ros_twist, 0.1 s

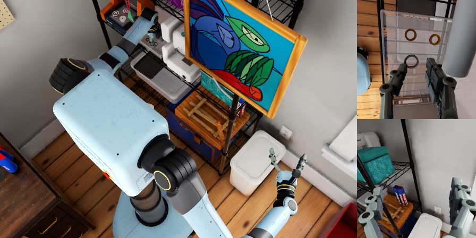R 459 -423 1015, 85 52 -10, 51 -85 -12, 104. L 572 437 910, 16 9 -98, 98 5 17, 35. Camera -188 -503 2333, 31 34 -89, 68 -73 -4

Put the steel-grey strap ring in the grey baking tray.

right_twist: {linear: {x: 0.001, y: 0.000, z: 0.000}, angular: {x: 0.00, y: 0.00, z: 0.00}}
right_gripper: {position: 0.104}
left_twist: {linear: {x: -0.026, y: 0.009, z: -0.018}, angular: {x: -0.17, y: 0.39, z: 0.01}}
left_gripper: {position: 0.035}
